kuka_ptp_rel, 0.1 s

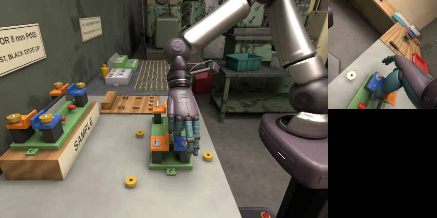R joints 55 35 64 108 8 56 -96, 426 76 97, 0 0 -100, -11 99 0, 96, tips 15 -12 123, 23 105 124, 6 106 125, -10 40 66, -22 39 59. Torso joints 624. Base. Camera 502 531 408, -3 -90 -44, -100 2 1

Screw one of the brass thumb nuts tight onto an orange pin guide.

PTP_REL {A1 -0.92, A2 0.14, A3 -0.14, A4 -1.41, A5 -0.17, A6 1.00, A7 0.59}
GRIP(78.0)
SET_thumb({thumb_x -0.1, thumb_y 4.8, thumb_z 0.1})
SET_index({index_x 0.0, index_y -4.7, index_z -0.2})
SET_middle({middle_x 0.1, middle_y -2.8, middle_z 0.0})
